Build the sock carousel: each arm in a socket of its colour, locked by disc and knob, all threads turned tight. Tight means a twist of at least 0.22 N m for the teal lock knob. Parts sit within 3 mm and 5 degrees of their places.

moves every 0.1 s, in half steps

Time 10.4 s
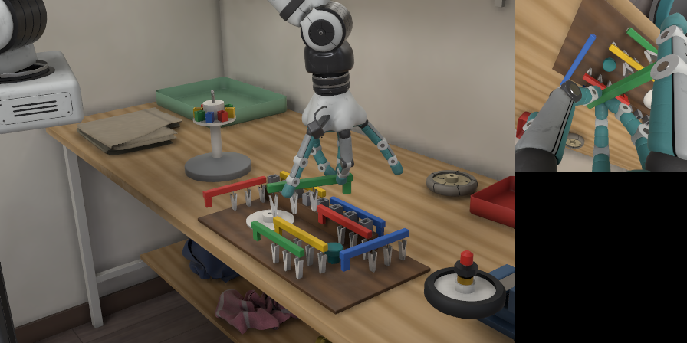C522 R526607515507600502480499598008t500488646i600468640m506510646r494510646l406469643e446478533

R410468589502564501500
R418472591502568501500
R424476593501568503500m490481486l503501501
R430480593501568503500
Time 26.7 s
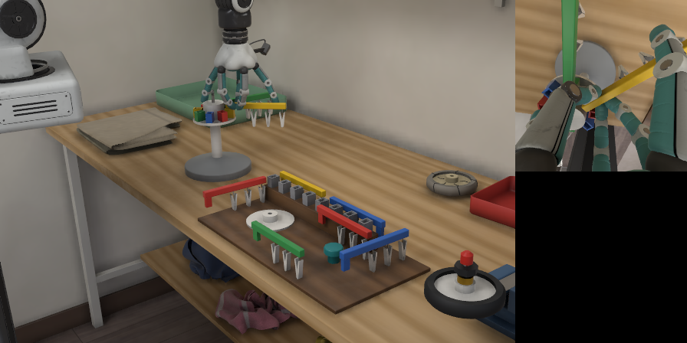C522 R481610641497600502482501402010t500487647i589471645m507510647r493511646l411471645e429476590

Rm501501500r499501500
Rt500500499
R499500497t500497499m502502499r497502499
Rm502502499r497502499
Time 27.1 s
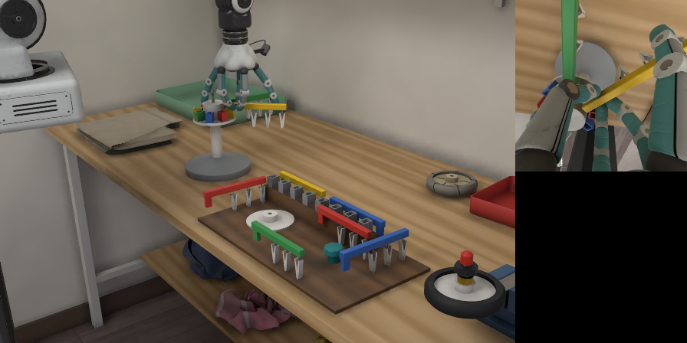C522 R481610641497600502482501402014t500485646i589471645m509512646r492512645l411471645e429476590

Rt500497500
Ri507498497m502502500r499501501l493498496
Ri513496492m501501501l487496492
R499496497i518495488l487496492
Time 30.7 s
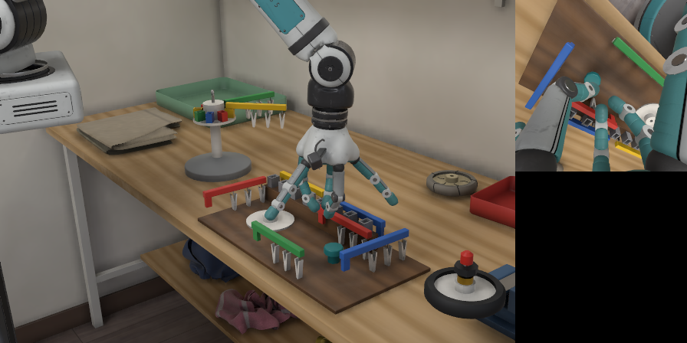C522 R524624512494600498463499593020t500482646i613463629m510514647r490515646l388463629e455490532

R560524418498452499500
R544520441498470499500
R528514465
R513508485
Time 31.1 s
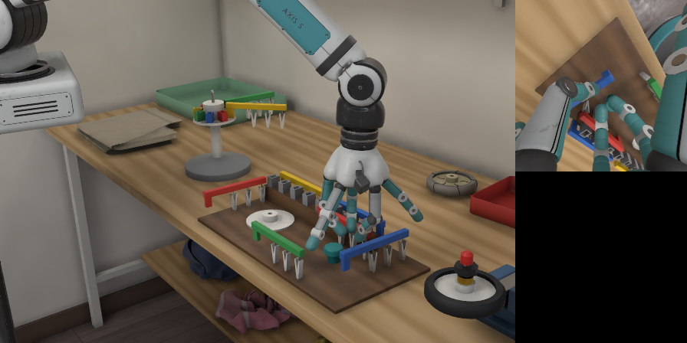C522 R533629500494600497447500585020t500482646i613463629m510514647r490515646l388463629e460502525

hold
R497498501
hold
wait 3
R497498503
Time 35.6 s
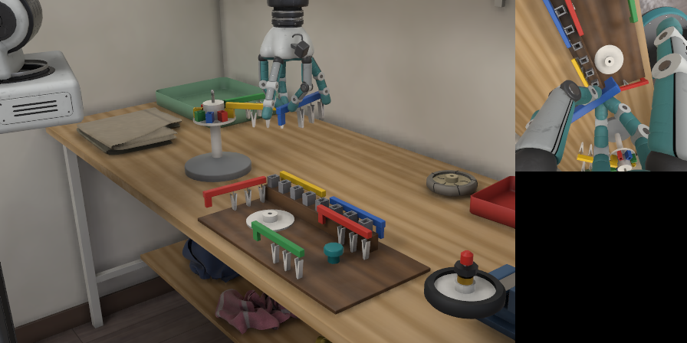C522 R507589565496600494423501564007t500488645i596469642m506509646r493510645l411471645e430464556

R449476618502478501500
R449480618502476501500
R449482618502476501500
R449486618502478501500
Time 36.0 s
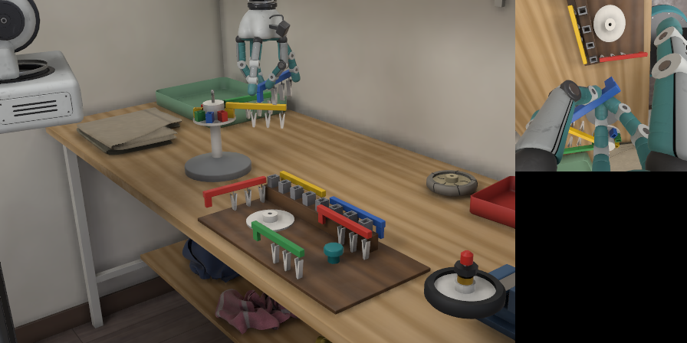C522 R496584591497600493413501549007t500487646i596469642m506509645r493510645l411471645e422461564

R451488619502478501500
R451492621502478501500
R449498620501480503500
R449502618502482501500
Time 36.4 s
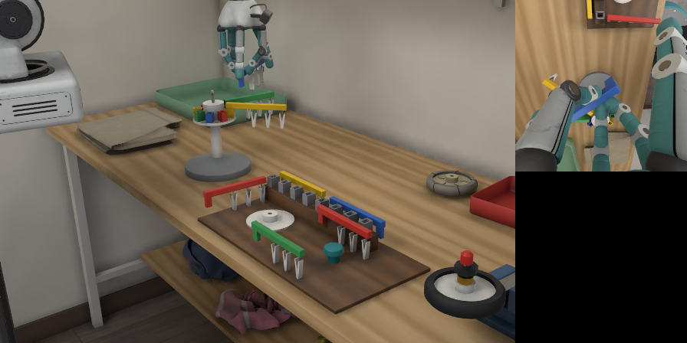C522 R485583618498600493406500534007t500487646i596469642m506509645r493510645l411471645e419462573

R452508617502482501500
R452514617502484501500
R450528614502486501500
R452540609502488501500m492480486r508484488
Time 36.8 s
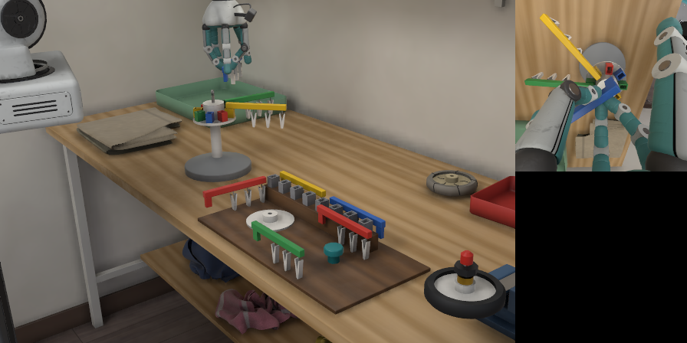C522 R474587644498600492403500522007t500487646i596469642m506509645r493510645l411471645e418467586

R463556589502492501500
R473564565
R485556533
R495538509
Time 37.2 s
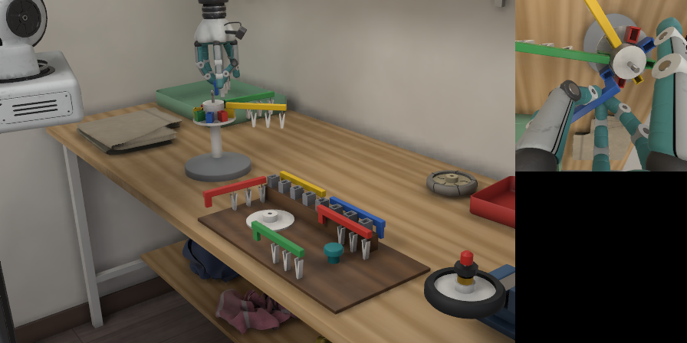C522 R468600660498600492402500519007t500487646i596469642m506509645r493509645l411471645e421476598

R499518497
hold
hold
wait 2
Rm492479486r507484489
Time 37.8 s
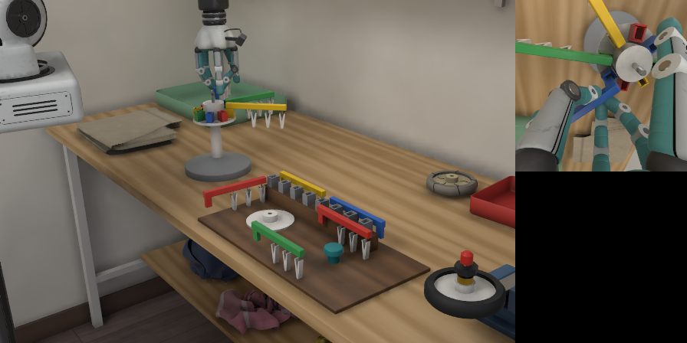C522 R468602660498600493402500519007t500487646i596469642m506509645r493509645l411471645e421477599

R500498494
hold
hold
hold
R499498497497498501500
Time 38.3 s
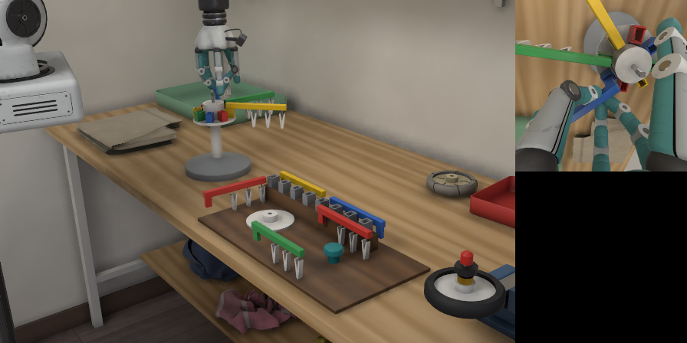C522 R468602659498600493402500519007t500487646i596469642m506509646r493509645l411471645e421477599

R500502500491498501500
R499506502489498501500
R498508499494498500500
R497510495
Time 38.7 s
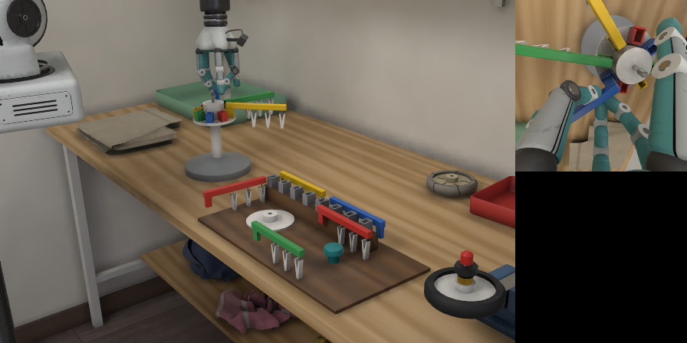C522 R468604660498599487402500517007t500487646i596469642m506509646r493509645l411471645e422480601

R499508496
R499508497
R499508497
R499510497
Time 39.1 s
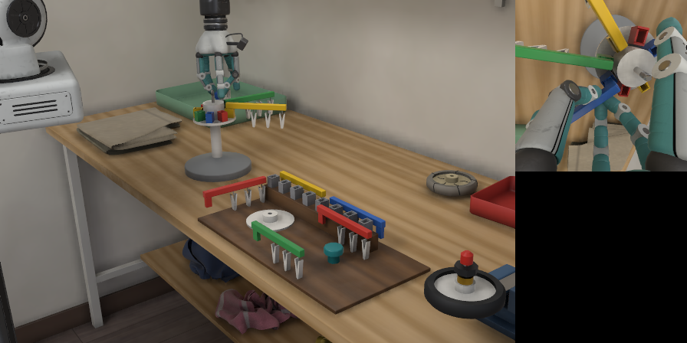C522 R468606659498599487402500517007t500487646i596469642m506509646r493509645l411471645e423481602

R499510497m493479485r506484490
R499510497
R499508497
R499508497
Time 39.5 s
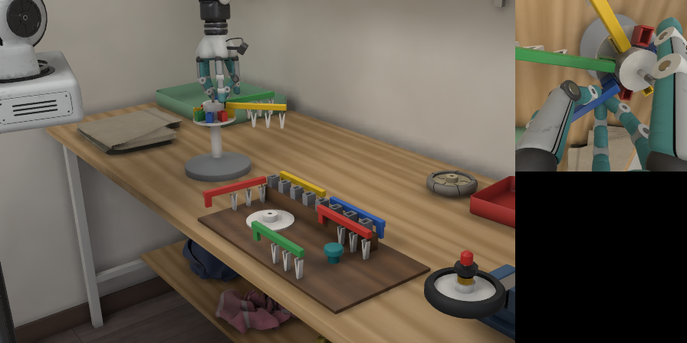C522 R468609660498599487402500517007t500487646i596469642m506509645r493509645l411471645e423482603

hold
hold
hold
R499500497t500512493m496489493r503492495
Rt500501500m500499500r500499500
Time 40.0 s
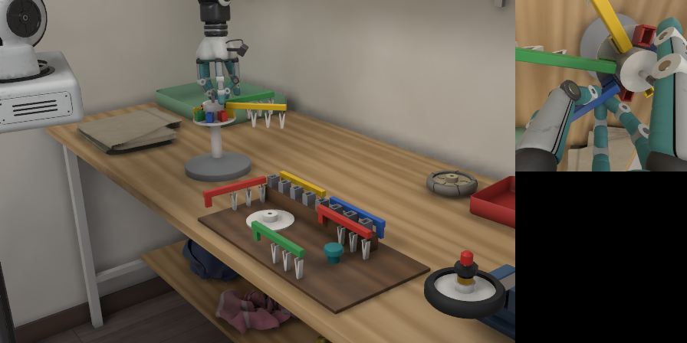C522 R468610659498599487402500517007t500487646i596469642m506509645r493509645l411471645e424483603

Rt500499500m500501500r500501500
Rm501500500r499501500
R499496497t500500499m501500499
R499494496t500499499m501500499r499501499
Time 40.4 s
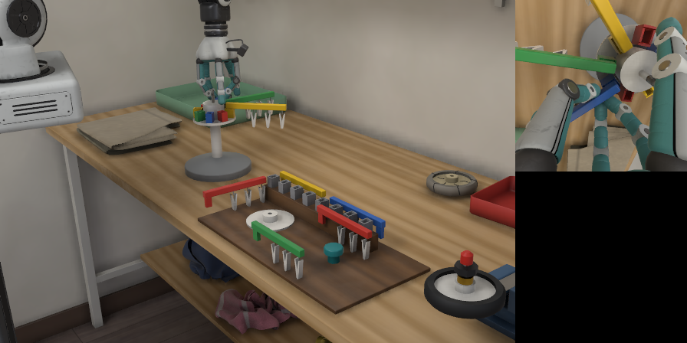C522 R468610660498599487402500517012t500484647i596469642m507511646r492511646l411471645e424483603

R499484496t500498499m502502499r499502499
R498468493500502500500t500498499
R497448482500506500500r499501500
R499434464500516500500t500500501i507498495m502502501r499502501l489496494
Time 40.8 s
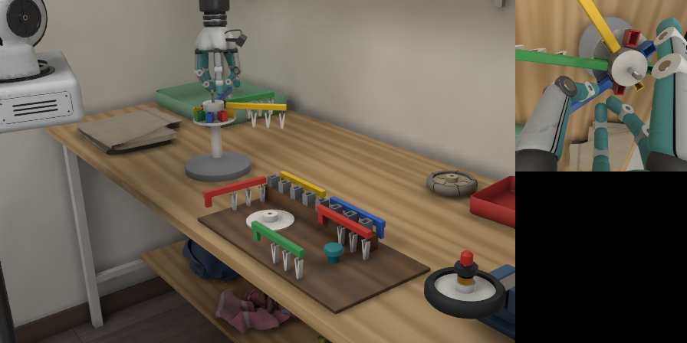C522 R468602657497599487402500521016t500482645i596469642m509512645r491512645l411471645e422479600

R502438435503534499500t500500501i512496491m502502501r499502501l486495491
R505454413503552499500i512496490r499502501l485495491
R512476403503568499500i510497492m501502501l488496491
R518494405503576497500t500499500i507498494r499501501l489497492
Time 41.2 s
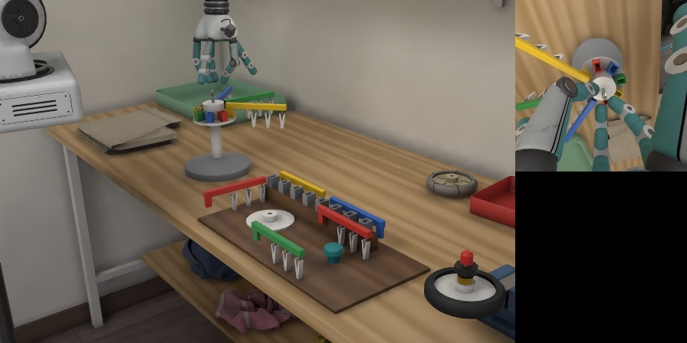C522 R470594639494599492420500560019t500482646i609465632m510514646r490514646l393465635e419468587

R523506411501578496500l495498495
R526510418501578496500l496499497
R529516423501578496500l496499496
R532518426499578496500i501499499
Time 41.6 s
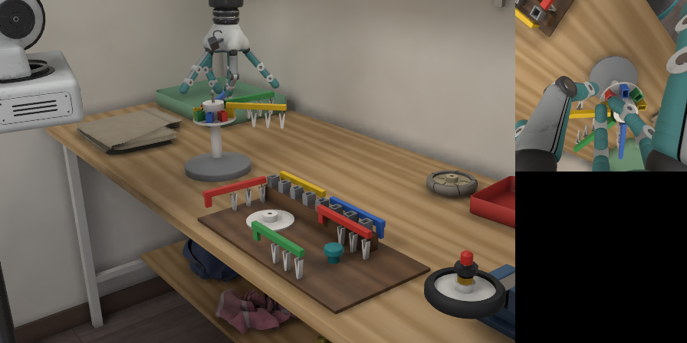C522 R476597622493600497468501595020t500482646i612464630m510515646r489515647l390465632e421465578

R536522428497578495500l496499496
R539524431497578495500
R545528433497576495500
R551532434497576495500
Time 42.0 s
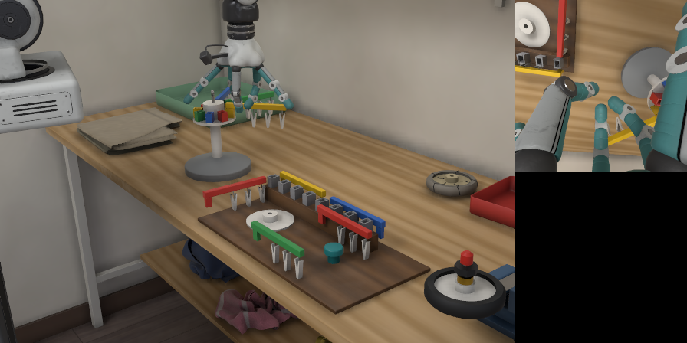C522 R486603607495600499526503597020t500482646i613463629m510515646r489515647l387464629e427466573

R558538432497578495500
R564544432497578497500
R571554437497570497500
R573564442497560497500
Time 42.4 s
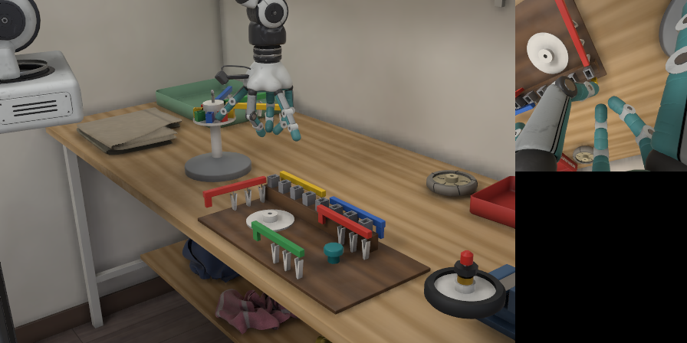C522 R501614593496600499573504568020t500482646i613463629m510515646r489515647l387464629e438473570

R562570457497542497500
R545568472499522497500
R524552485499508497500
R508534494
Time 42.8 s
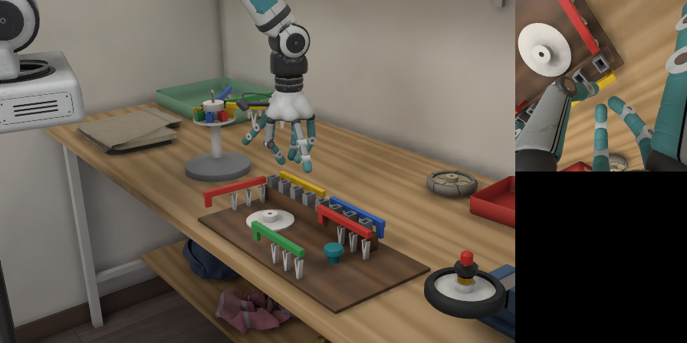C522 R510627588497600498583504556020t500482646i613463629m510515646r489515647l387464629e450485570

R501514498
hold
R499498497
hold
hold
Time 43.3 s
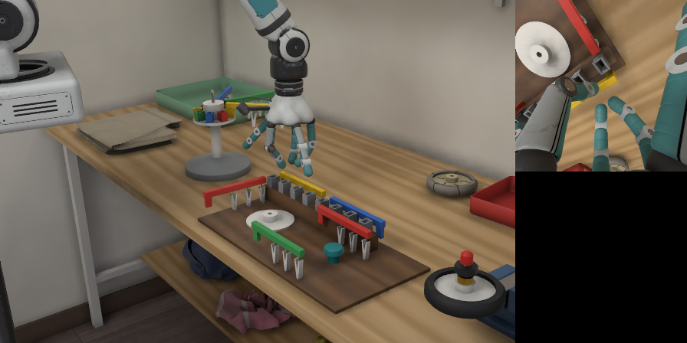C522 R510629588497600498583503556020t500482646i613463629m510515646r489515647l387464629e451486570

hold
R498498499
hold
R498498499
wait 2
R499510497502500501500
R499520497
